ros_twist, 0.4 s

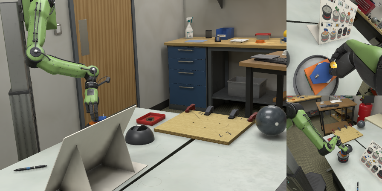R 267 -500 883, 2 -3 -100, -25 -97 2, 17, tips 14 30 124, 24 62 126, 7 63 125, -10 41 57. Base. Camera 134 -2298 1446, 20 95 -25, 97 -22 -5

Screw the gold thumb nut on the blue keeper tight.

twist: {linear: {x: -0.001, y: 0.003, z: -0.001}, angular: {x: -0.31, y: -0.24, z: -1.55}}
gripper: {position: 0.002}
thumb: {thumb_x: 0.000, thumb_y: -0.008, thumb_z: 0.003}
index: {index_x: 0.000, index_y: 0.002, index_z: 0.001}
middle: {middle_x: 0.000, middle_y: 0.000, middle_z: 0.000}
ring: {ring_x: 0.000, ring_y: 0.003, ring_z: -0.003}
cmd_vel: {linear: {x: 0.000, y: 0.000}, angular: {z: 0.000}}
